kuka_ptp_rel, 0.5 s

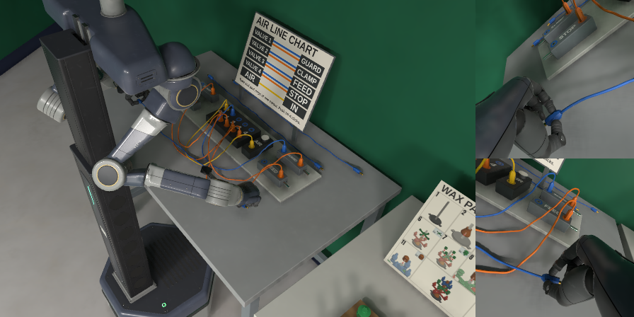R joints 1 -44 50 110 75 -63 -60, 202 -352 894, 9 18 -98, 100 1 9, 3, tips 16 33 124, 16 58 126, 7 44 67, -10 42 59, -21 41 54. L joints 6 -48 39 113 69 -48 -63, 202 352 878, 10 -1 -99, -99 0 -10, 3, tips 18 -33 106, 18 -59 107, 7 -44 67, -10 -42 60, -21 -40 55. Torso joints 706. Base. Camera -377 -1048 1980, 45 56 -70, 79 -61 1

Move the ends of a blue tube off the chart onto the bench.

R: PTP_REL {A1 -2.34, A2 1.68, A3 -1.38, A4 -2.77, A5 -6.41, A6 0.89, A7 3.76}
R: GRIP(0.6)
R: SET_thumb({thumb_x 0.3, thumb_y 2.4, thumb_z -0.6})
R: SET_index({index_x -0.3, index_y -2.1, index_z -0.7})
R: SET_middle({middle_x -0.6, middle_y 0.0, middle_z -1.2})
R: SET_ring({ring_x 0.0, ring_y 1.0, ring_z -1.9})
R: SET_little({little_x 0.3, little_y 0.9, little_z -1.2})
L: PTP_REL {A1 -1.43, A2 2.43, A3 -1.70, A4 -2.72, A5 -8.41, A6 -0.16, A7 4.91}
L: GRIP(1.2)
L: SET_ring({ring_x -1.0, ring_y -0.3, ring_z -0.4})
L: SET_little({little_x -0.3, little_y 0.0, little_z -1.1})
